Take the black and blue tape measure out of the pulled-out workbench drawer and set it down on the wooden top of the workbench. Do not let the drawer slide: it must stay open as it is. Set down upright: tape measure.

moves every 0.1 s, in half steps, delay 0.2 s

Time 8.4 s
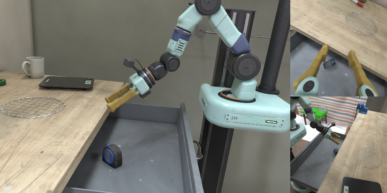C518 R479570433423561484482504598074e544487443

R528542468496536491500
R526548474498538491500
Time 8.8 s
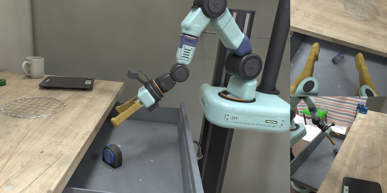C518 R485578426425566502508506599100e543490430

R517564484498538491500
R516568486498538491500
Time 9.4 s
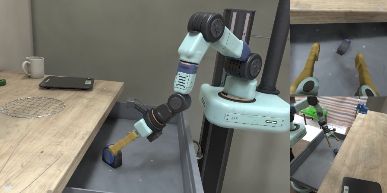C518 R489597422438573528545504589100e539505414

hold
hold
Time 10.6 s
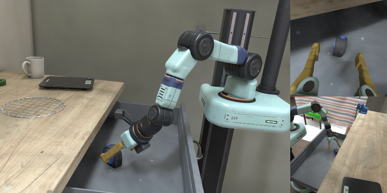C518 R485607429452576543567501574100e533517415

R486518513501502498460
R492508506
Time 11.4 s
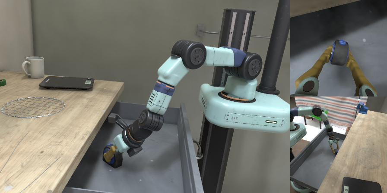C518 R482611432453577544569500572030e531521417

R502492499
R507480498
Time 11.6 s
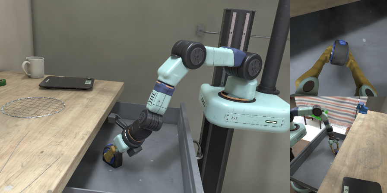C518 R482611432454577545569500572030e531522417

R515462498501500498500
R519446499501500496500
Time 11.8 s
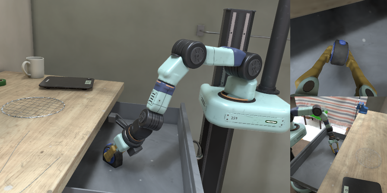C518 R482610432454577544569500572030e531520417

R521426500501498496500
R519412499501496498500
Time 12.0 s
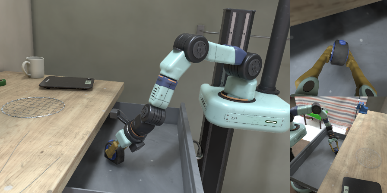C518 R484604432454577544569499573030e533514417

R513402498501492498500
R507396498502490499500
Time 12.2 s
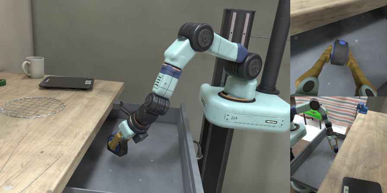C518 R486595431454578543568499574030e536505419

R498394499502488501500
R485396500501486502500
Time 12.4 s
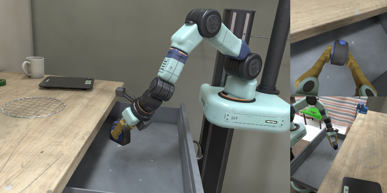C518 R487584431453578542565498576030e540497421

R460410501501482502500
R433432502501480502500
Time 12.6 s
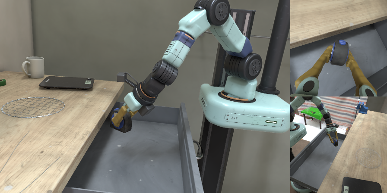C518 R486576431451578540562499579030e543493423

R412462502501480504500
R403486503501482504500
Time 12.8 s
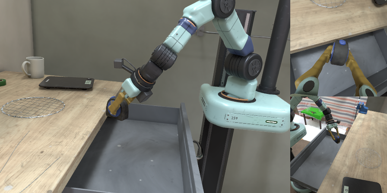C518 R480566431448577535555499584030e546488427

R399500504501484504500
R403506503500484506500
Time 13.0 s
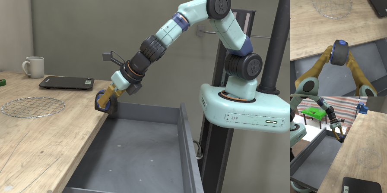C518 R472565431445577533551499586030e544489428

R422518503500486506500
R443526502499490504500
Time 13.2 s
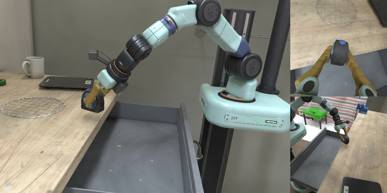C518 R459565432442576529545499589030e537497429

R468528501498494499500
R488522499499496498500
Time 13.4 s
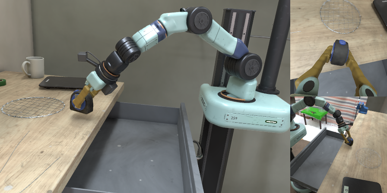C518 R453568433441576527542500591030e533502430

R498512499
hold
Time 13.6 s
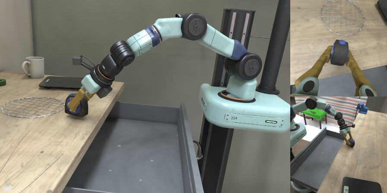C518 R452570433441576526540500591030e532504430

hold
R501500498
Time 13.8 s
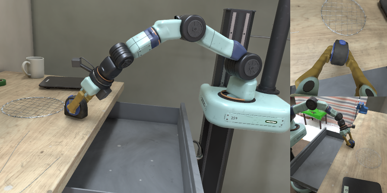C518 R452571432441577526540500592030e531505430

R501504498
R500508500
R500510500
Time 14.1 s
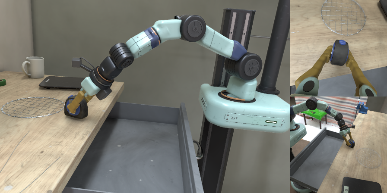C518 R451571432441577526540500592030e531505430

R500510500
R502510501
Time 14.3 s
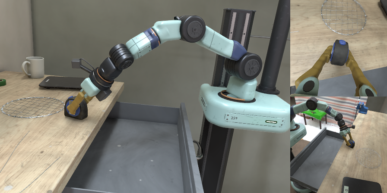C518 R451573432441577526540500592030e531506430

R500500500
R500500500
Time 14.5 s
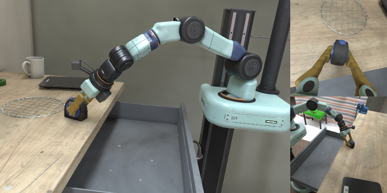C518 R451573432441576526540500592030e531506430

hold
hold
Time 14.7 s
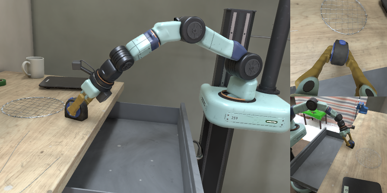C518 R452573432441577526540500592030e531506430

hold
hold
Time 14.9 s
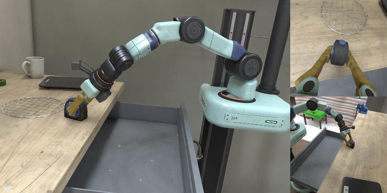C518 R451573432441577526540500592030e531506430

R500500500500500500540
hold
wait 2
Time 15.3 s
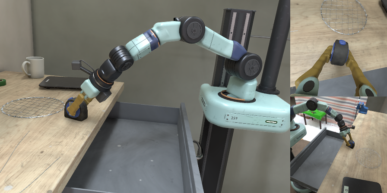C518 R451573432441577526540500592030e531506430

hold
hold
